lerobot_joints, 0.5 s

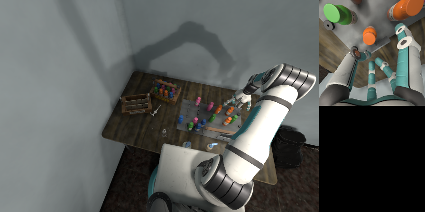R joints 24 58 78 0 44 -24, 631 -259 97, 0 0 -100, 100 -2 0, 15, tips 0 -15 147, 86 -28 147, 9 13 147, -9 13 147, -86 -28 147. Torso joints 742. Base. Camera 10 199 923, 51 10 -86, 20 -98 0
{"j1.pos": 24.5, "j2.pos": 57.8, "j3.pos": 78.5, "j4.pos": 0.1, "j5.pos": 43.9, "j6.pos": -23.7, "grip.pos": 10, "thumb_x.pos": 0.0, "thumb_y.pos": -15.5, "thumb_z.pos": 146.9, "index_x.pos": 86.0, "index_y.pos": -28.0, "index_z.pos": 146.8, "middle_x.pos": 9.4, "middle_y.pos": 12.8, "middle_z.pos": 146.7, "ring_x.pos": -9.1, "ring_y.pos": 12.8, "ring_z.pos": 147.0, "little_x.pos": -85.8, "little_y.pos": -27.8, "little_z.pos": 146.9, "t1.pos": 742.3, "forward.pos": 0.0, "left.pos": 0.0, "turn_left.pos": 0.0}

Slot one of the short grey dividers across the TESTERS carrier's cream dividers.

{"j1.pos": 24.6, "j2.pos": 62.1, "j3.pos": 76.5, "j4.pos": 0.1, "j5.pos": 41.4, "j6.pos": -23.7, "grip.pos": 10, "thumb_x.pos": 0.0, "thumb_y.pos": -15.4, "thumb_z.pos": 146.9, "index_x.pos": 85.8, "index_y.pos": -28.1, "index_z.pos": 146.9, "middle_x.pos": 9.6, "middle_y.pos": 12.8, "middle_z.pos": 146.9, "ring_x.pos": -9.0, "ring_y.pos": 12.6, "ring_z.pos": 147.0, "little_x.pos": -85.7, "little_y.pos": -27.6, "little_z.pos": 147.0, "t1.pos": 742.4, "forward.pos": 0.0, "left.pos": -0.1, "turn_left.pos": 0.0}
